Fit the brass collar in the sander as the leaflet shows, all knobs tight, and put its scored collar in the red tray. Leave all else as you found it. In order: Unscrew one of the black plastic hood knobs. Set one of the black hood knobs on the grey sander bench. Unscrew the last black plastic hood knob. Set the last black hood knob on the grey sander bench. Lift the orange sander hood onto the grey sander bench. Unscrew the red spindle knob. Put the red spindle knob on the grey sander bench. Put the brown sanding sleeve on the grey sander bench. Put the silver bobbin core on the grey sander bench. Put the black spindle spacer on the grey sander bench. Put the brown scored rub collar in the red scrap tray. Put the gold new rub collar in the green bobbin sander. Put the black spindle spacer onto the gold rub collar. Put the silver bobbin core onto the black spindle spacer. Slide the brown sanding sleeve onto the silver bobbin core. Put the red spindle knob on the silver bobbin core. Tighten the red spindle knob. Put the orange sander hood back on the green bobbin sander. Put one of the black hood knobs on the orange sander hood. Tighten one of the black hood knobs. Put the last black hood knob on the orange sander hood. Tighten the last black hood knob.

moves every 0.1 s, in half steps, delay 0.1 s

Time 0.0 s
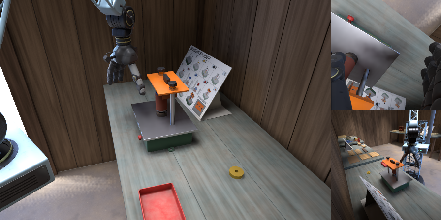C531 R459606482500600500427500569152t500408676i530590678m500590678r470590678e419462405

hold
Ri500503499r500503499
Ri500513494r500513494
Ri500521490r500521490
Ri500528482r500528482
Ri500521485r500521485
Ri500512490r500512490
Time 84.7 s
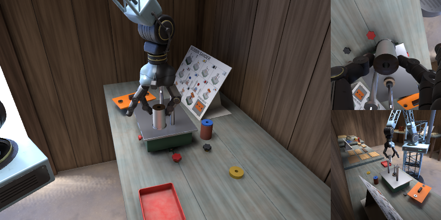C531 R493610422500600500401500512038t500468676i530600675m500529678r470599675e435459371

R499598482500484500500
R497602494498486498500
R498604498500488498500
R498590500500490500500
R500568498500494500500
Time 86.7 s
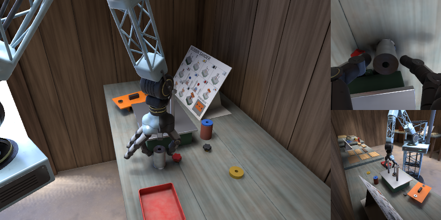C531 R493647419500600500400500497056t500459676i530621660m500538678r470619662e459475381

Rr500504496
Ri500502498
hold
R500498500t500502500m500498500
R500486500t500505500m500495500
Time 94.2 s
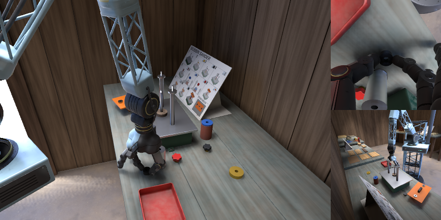C531 R482658406500600500412500548022t500476675i530598675m500522677r470594677e460477387

R500510500t500503499m500496499
Rt500499500m500501500
hold
Rt500499500m500501500
Rt500499500
Rt500496500m500503500
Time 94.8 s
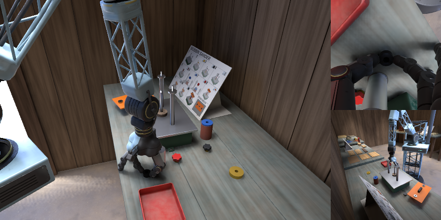C531 R482659406500600500412500548026t500475675i530598675m500524678r470594677e461478389

Rt500492500i500509495m500507500r500510495
Rt500490500i500516491m500508500r500517491
Rt500491500i500516490m500508500r500521487
Rt500493501i500513491m500506501r500519487
Rm500505501r500513490
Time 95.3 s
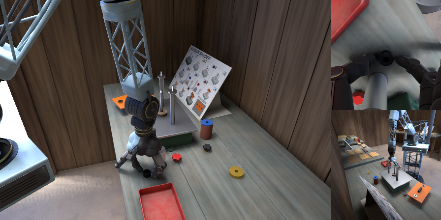C531 R482659406500600500412500548043t500465675i530612667m500532677r470614665e461478389

Rt500499500i500513490m500501500r500510492
R500502500t500506499i500509492m500492499r500502498
Rt500511497i500503497m500485496r500494505
Rt500512497i500495504m500482495
Rt500511498i500494505m500486496r500492506
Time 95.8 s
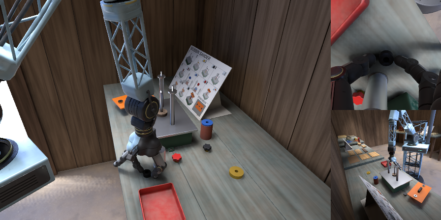C531 R482659406500600500412500548026t500472674i530615665m500521675r470618663e461478389

Rt500495502i500511491m500510503r500507494
Rt500493502i500511490m500513504
Rt500492502m500515504
Rt500493502m500506502
R500500500t500494501i500503497m500505501
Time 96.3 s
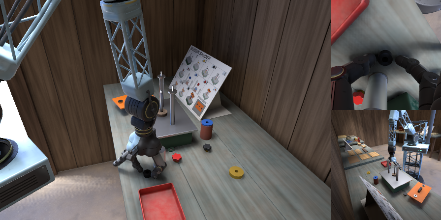C531 R482659406500600500412500548040t500467676i530619662m500530678r470624657e461478389

R498488500t500491501i500503497m500508501
R498472500t500489500i500503497m500513500
R500444502t500493500i500503497m500509500
R503420506t500497499i500503497m500504499
R504402514
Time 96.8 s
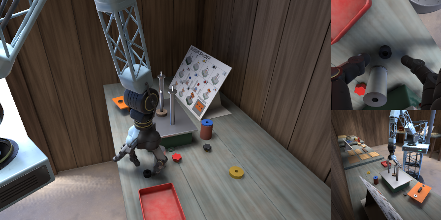C531 R482647406500600500412501547061t500457676i530617664m500541678r470624657e452470381

R505392521m500499500e417442448
R507388533500502502500e414450462
R509390547i500506495
R513398559
R514404567
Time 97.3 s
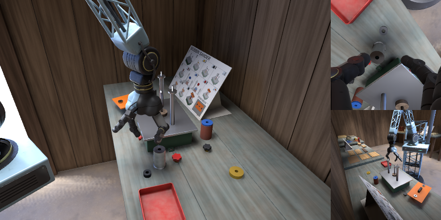C531 R484618416500600500412501548060t500457676i530617664m500541678r470624657e430457372

R515408577500502502500i500505496
R516414582i500505496
R519420586500502500500i500505496
R519426588i500505496
R517438586
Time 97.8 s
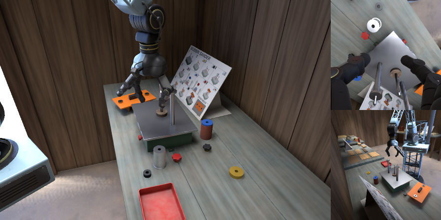C531 R488595438500600499413501549060t500457676i530623659m500541678r470624657e424455375

R517450584502502502500
R516466579
R515480571i500502498
R512496565
R511512559
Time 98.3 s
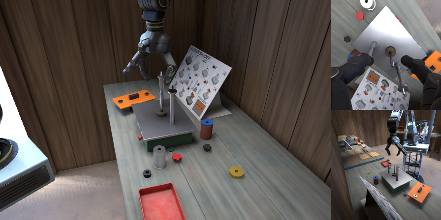C531 R492587458500600500413500550060t500457676i530623659m500541678r470624657e430459382

R512528551
R509542545500502498500
R508558539i500503497
R505572534
R504586526502500500500
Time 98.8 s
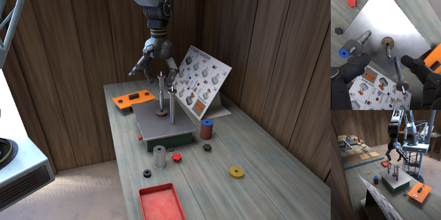C531 R494600470500600499414500551060t500457676i530623659m500541678r470624657e441466392

R503598520
R502608514
R501610510
R501594504
R498574498
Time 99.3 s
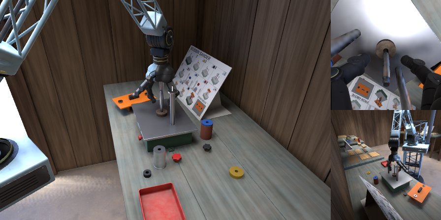C531 R495627474500600499414500551060t500457676i530622659m500541678r470624657e453478404

R498548498
R500528498t500502500i500502498m500498500
R500512500t500505500m500494500
R500504500500502500500t500508500m500491500
R500500500t500511500i500503497m500490500
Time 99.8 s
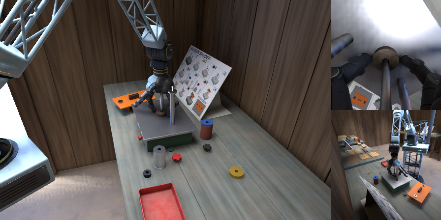C531 R495635474500600500414500552052t500461676i530621660m500536678r470624657e456482407

Rt500505499i500502498m500493498r500499501
Rt500510498i500499500m500483495r500494505
Rt500517495i500496503m500472490r500493506
Rt500518495i500494505m500471490r500493506
Rt500520494i500494504m500470490r500492506
Ri500496503r500492506
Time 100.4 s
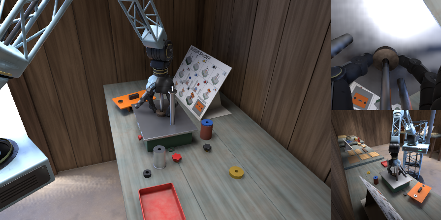C531 R495635474500600500415500552045t500464676i530613667m500533678r470618663e456482407

Ri500496502r500492506
Ri500494503r500492505
Ri500496502r500492505
R500496500i500493504
R500484500i500492504r500494504
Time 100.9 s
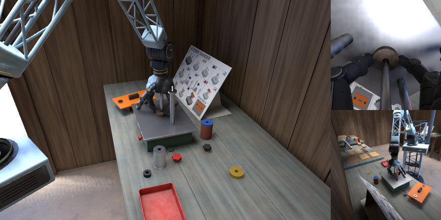C531 R495635474500600500415500552044t500465675i530606671m500532678r470606671e456482407

R500466500
R500438500
R500414500i500495502r500499500
R502392498r500501499
R502382498
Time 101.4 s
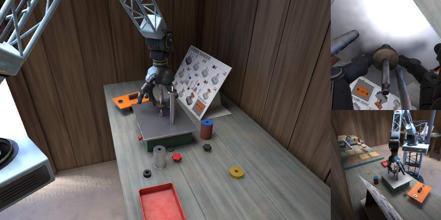C531 R495620474500600500415500552044t500465675i530597675m500532678r470600674e449473399

R502382498r500498500
R501388494500502500500
R500406484
R500424474500504502500r500495502
R502446461
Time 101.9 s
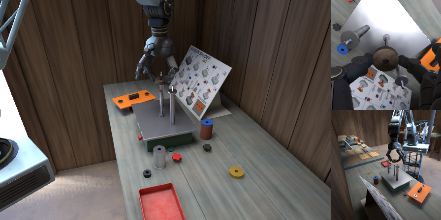C531 R495591471501600500415500553043t500465675i530595676m500532678r470598674e437463389

R501466449498504500500
R500486435
R499502423500504500500
R501522409500506500500
R501538399498506500500
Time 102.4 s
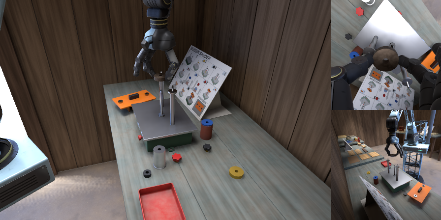C531 R495587454501600501417500556043t500465675i530595676m500532678r470595676e429458379

R501552397498506502500
R501558397500506502500
R499564397500506500500
R497568399498508498500
R499568401498508500500
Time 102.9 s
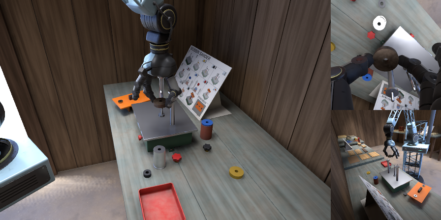C531 R495603426500600500421500561043t500465675i530595676m500532678r470594676e429457372

R499568401500506500500
R499570401500506500500
R497570401500508500500
R499568401498508500500
R499568399498506498500
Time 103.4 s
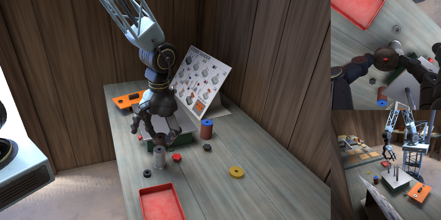C531 R495622399499600501425499566043t500465675i530595676m500532678r470594676e438460366

R499568401498506498500
R498568403
R499562411500504500500
R499552425500504500500
R498536446
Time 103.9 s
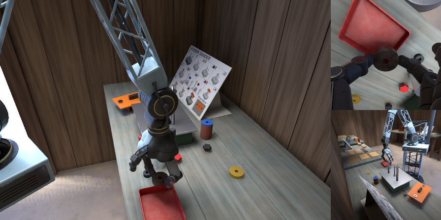C531 R495641374500600501428499570043t500465675i530595676m500532678r470594676e452467357

R499522466498502498500
R500510484
hold
R500498500
hold
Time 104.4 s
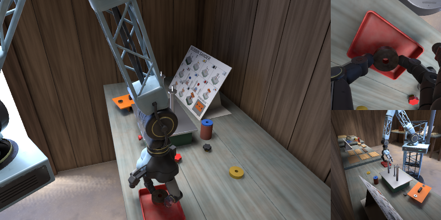C531 R494645368500600500429500570043t500465675i530595676m500532678r470594676e455469356

R500500500
R500512500
R500528498
R500544498
R498552498
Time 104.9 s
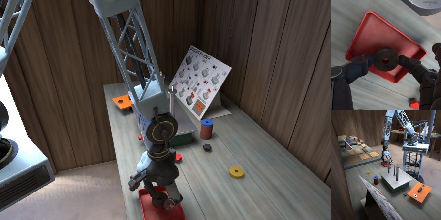C531 R494651367500600500429500570043t500465675i530595676m500532678r470594676e460473358

R498542500
R498524500t500514496m500478493
R498510500t500505499m500492498
Rt500499500m500500501
Rm500501500
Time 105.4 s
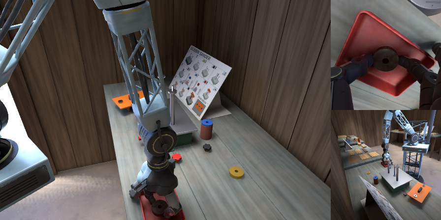C531 R494658367500600500429500570045t500464676i530595676m500532678r470594676e466477360

Rm500501500
Rt500499500m500502500
Rt500497500m500504500
Rt500493500i500510495m500509500r500510495
Rt500493500i500519489m500510500r500517491
Rt500496500i500520488m500509500r500517491
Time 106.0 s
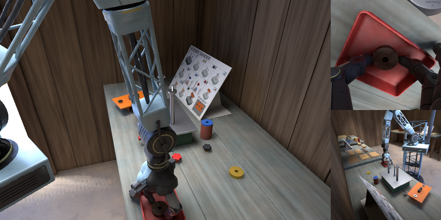C531 R494658367500600500429500570057t500458675i530603672m500539677r470602673e466477360

Ri500519487m500507501r500516490
Ri500513490r500514489
Ri500508494r500512491
Ri500505496m500502501
Rm500501501r500504497
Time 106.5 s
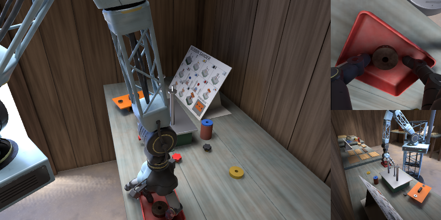C531 R494658367500600500429500570063t500457675i530623658m500543678r470624658e466477360

R500498500r500501499
R500486500m500500501
R500470500m500498500
R500450500
R502442502m500497499
R511452504
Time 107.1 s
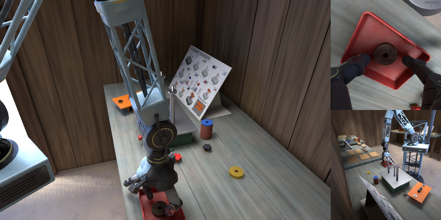C531 R494650367500600500429500570062t500457675i530624657m500542678r470624657e457471357

R522472513500498502500
R544490524500496502500
R566502535500494500500
R586510548500492500500
R600514558500490500500e554540524
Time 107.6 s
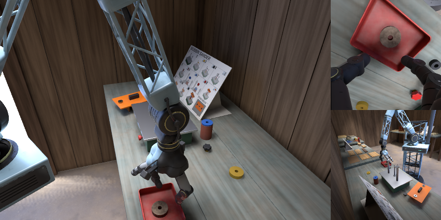C531 R505645373500600500427500568061t500457675i530624657m500541678r470624657e461473358

R606514561500488500500e557544528
R608514561500488498500e556548524
R608514561502488498500e554552522
R608514559502488498500e554556522
R608514561500488498500
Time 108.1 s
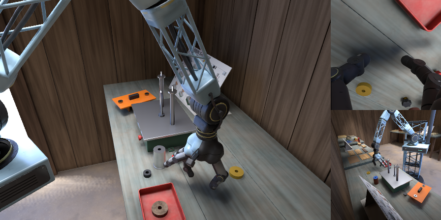C531 R535649390499600500420499559061t500457675i530624657m500541678r470624657e476487364

R606512559500490498500
R597512554500492498500
R584510548500494498500
R562508535502496498500
R539506520501496496500
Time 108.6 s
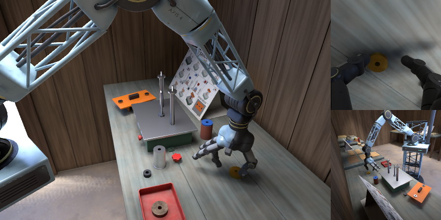C531 R561652404499600500415499553061t500457675i530624657m500541678r470624657e489503370

R518502510
R505500505500500498500
R500498500
hold
hold
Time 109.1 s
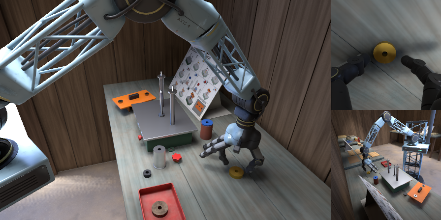C531 R565652406500600500414500552061t500457675i530624657m500541678r470624657e489504371

hold
R502514498
R504528497
R504534497
R502526498
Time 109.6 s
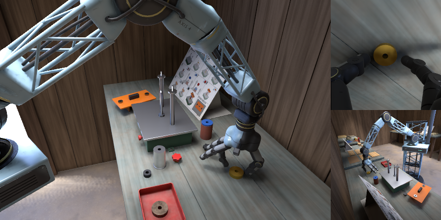C531 R565656406500600500414500552061t500457675i530624657m500541678r470624657e491507371

R500514498
R500504500
hold
Rt500503501m500497501
Rt500507501m500494501
R500504500t500510500m500490500
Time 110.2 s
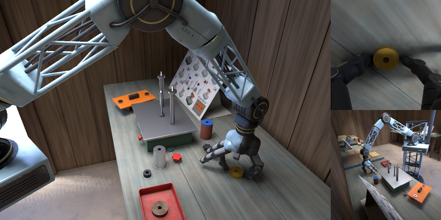C531 R565658406500600500414500552059t500458676i530624657m500540678r470624657e492508371

Rt500503500m500497500
Rt500506498i500498501m500489498r500498502
Rt500512497i500494505m500480495r500493506
Rt500519495i500492506m500470491
Ri500492506m500474492r500492506
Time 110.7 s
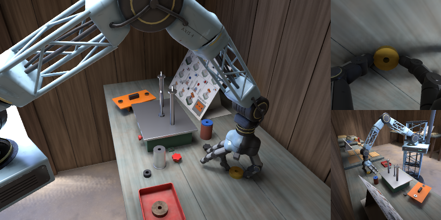C531 R565659406500600500414500552045t500465675i530621660m500533677r470621660e492508371

Rt500520494i500492506m500473491r500492506
Ri500492505r500492506
Ri500492505r500492505
Ri500492505r500492505
Ri500493504r500492505
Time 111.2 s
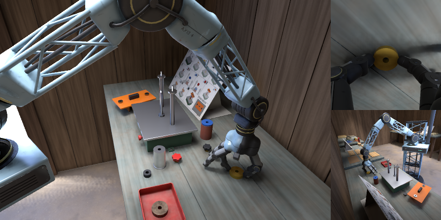C531 R566659406500600500414500552043t500466675i530609668m500532677r470609669e492508371

R498494500i500493504r500492505
R498480500i500493504r500492504
R498452500
R498422502i500495503m500472491
R495402507i500495503r500496502
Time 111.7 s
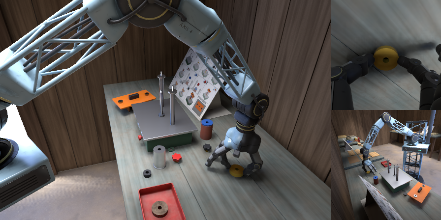C531 R565652406500600500414500552043t500466675i530599674m500532677r470598675e488502370

R490392512
R482390517
R477394524
R472402528
R467408533
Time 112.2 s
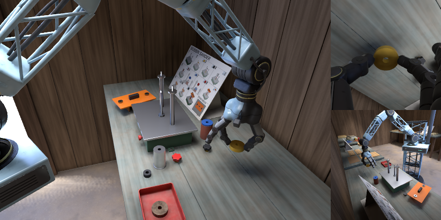C531 R561624410501600500414501552043t500466675i530595676m500532677r470595677e475486369

R460414540
R452420548
R447426552
R443432555
R436438560
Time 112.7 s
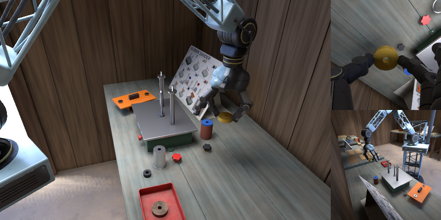C531 R548602422501600500414501552043t500466675i530595676m500532677r470595677e461474373

R431444567
R426450574
R422458576500500502500
R419464581
R413468584
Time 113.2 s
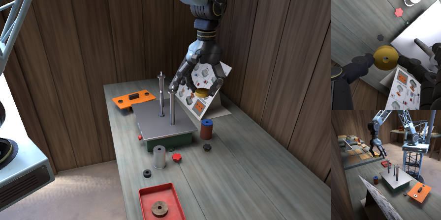C531 R529589441500600500414501552043t500466675i530595676m500532677r470595677e447466379

R412474586
R411482584
R419494579
R427504569
R442520557
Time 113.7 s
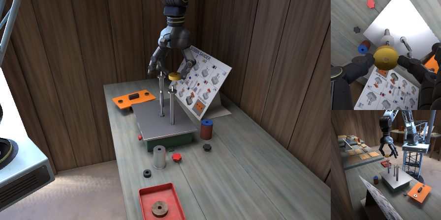C531 R505584464500600499414501552043t500466675i530595676m500532677r470595677e439463387

R454534543
R466550531
R477562522
R488560512
R495548505
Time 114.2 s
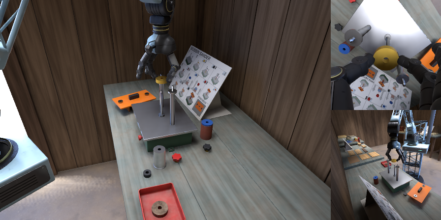C531 R495597473500600499414500552043t500466675i530595676m500532677r470595677e442467394

R498528500502500500500
hold
hold
hold
hold
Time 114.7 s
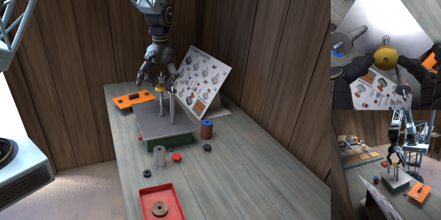C531 R495603474500600500414500552043t500466675i530595676m500532677r470595677e444468395

R498500500
R498502500
R498506500
R500508500
R500508500
R500510500
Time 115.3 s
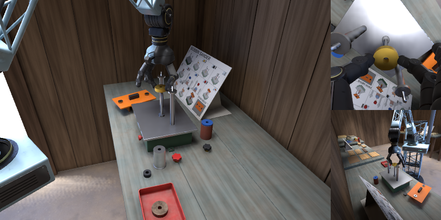C531 R495604474500600500414500552043t500466675i530595676m500532677r470595677e444469395

R500510500
R500510500
R500506498
R500502498
hold
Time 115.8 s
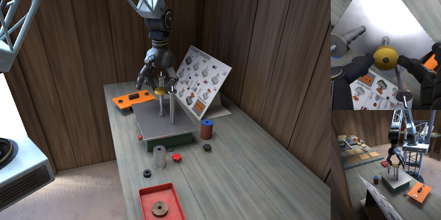C531 R495607474500600500414500552043t500466675i530595676m500532677r470595677e445470396

hold
R500510500
R500524500
R500544500
R500558500
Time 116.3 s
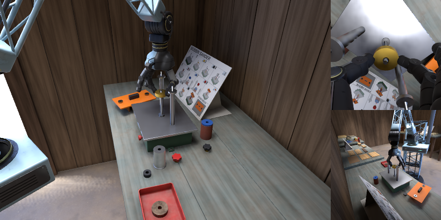C531 R495612474500600500414500552043t500466675i530595676m500532677r470595677e447472398

R500570500
R500574500
R498568498
R498558498
R500540500
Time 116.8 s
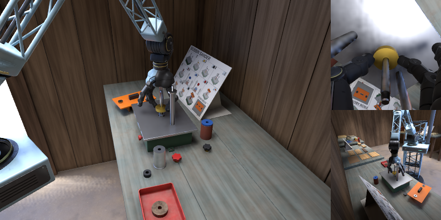C531 R495631474500600500415500552043t500466675i530595676m500532677r470595677e455480405

R500524500t500515496m500479494
R500508500t500505499m500493499
R498502498t500499500m500500501
Rm500501500
R500502500t500499500
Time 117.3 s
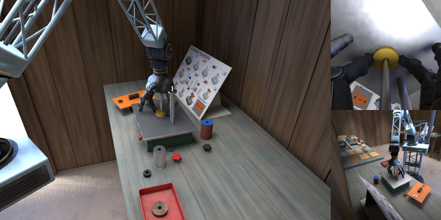C531 R495635474500600500414500552046t500464675i530595676m500534678r470595677e456481406

Rt500499500m500501499
Rt500497500m500502500
Rt500494500i500510495m500506500r500510495
Rt500493500i500517491r500517491
Rt500495500i500517490r500521487
Ri500516489r500519486
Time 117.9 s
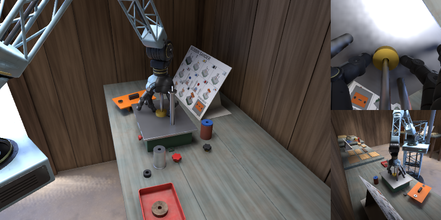C531 R495635474500600500414500552058t500458675i530609669m500539677r470609669e456481406

Ri500514490r500512491
Ri500512491r500509492
Rr500506496
Ri500503497
Rt500500501
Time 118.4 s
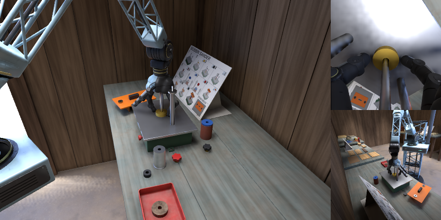C531 R495635474500600500414500552060t500457675i530624657m500540677r470624657e456481406

hold
R500498500t500501501m500499501
R500486500t500505500m500495501
R500468500m500492501
R500440498t500505500m500495500
